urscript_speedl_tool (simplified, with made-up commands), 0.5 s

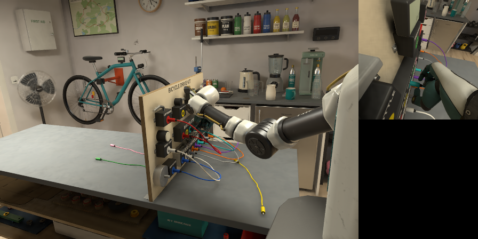R 50 384 1091, -47 88 12, 50 15 85, 11, tips 17 29 107, 17 65 108, 7 44 70, -10 41 61, -22 40 55. Base. Camera 560, -2 29 96, 100 5 0

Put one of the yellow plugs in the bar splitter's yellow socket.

speedl(in_tool([-0.012, 0.004, -0.094, 0.06, 0.00, -0.11]), a=5)
rq_move(224)
set_thumb([0.000, -0.004, 0.000])
set_index([0.000, 0.000, 0.000])
set_middle([0.000, -0.001, 0.006])
set_ring([0.000, 0.001, 0.007])
set_little([-0.001, 0.000, 0.002])
set_base([0.000, 0.000, -0.002])
